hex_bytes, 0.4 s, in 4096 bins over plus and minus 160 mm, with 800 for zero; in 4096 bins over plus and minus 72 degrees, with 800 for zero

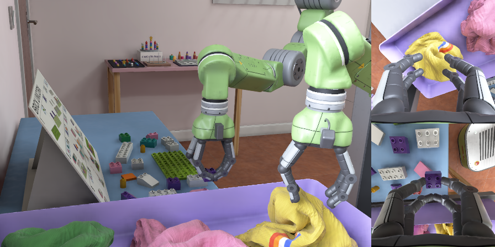R 70 390 888, 0 100 0, 98 0 21, 25, tips 18 -19 146, 18 21 146, -18 5 141, -18 -5 141. L 225 310 637, 0 100 0, -97 0 24, 42, tips 18 29 147, 18 -29 147, -18 -29 147, -18 29 147. Base. Camera 460, 1 29 96, 100 -3 0

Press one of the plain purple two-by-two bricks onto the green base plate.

CD16F97FC7FE7F779EEC78008008008008008008008008008008008007FC8027FE800800800AA9800800800800800800800800800800800800800800800
